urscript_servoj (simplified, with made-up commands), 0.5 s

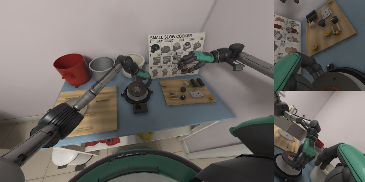R joints 46 76 -47 80 154 -76 -92, 459 -328 195, 12 57 -81, 17 79 59, 36, tips 15 21 124, 24 72 125, 6 72 125, -10 40 66, -21 39 60. L joints 51 3 -50 76 57 -74 -32, 482 -121 69, 0 0 -100, -16 99 0, 31, tips 15 -23 124, 24 -69 125, 6 -69 125, -10 -43 56, -22 -42 51. Torso joints 314. Base. Head -9 48. Camera 103 -13 513, 61 -10 -79, -16 -99 1
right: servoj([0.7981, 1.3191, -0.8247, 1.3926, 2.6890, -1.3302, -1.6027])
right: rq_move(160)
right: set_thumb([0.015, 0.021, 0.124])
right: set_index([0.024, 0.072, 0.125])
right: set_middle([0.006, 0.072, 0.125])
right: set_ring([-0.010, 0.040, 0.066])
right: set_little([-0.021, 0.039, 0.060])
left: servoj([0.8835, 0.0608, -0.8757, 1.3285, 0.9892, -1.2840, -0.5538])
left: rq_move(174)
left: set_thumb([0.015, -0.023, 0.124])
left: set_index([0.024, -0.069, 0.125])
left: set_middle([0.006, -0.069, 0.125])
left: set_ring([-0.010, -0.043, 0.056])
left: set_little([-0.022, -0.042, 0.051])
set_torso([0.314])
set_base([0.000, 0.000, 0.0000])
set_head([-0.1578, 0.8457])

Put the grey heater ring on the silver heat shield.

right: servoj([0.7976, 1.3198, -0.8247, 1.3936, 2.6895, -1.3298, -1.6030])
right: rq_move(159)
right: set_little([-0.020, 0.039, 0.059])
left: servoj([0.8836, 0.0449, -0.8765, 1.2721, 1.0130, -1.2779, -0.6029])
left: rq_move(213)
left: set_thumb([0.018, -0.054, 0.113])
left: set_index([0.022, -0.053, 0.121])
left: set_middle([0.006, -0.055, 0.120])
left: set_ring([-0.010, -0.042, 0.056])
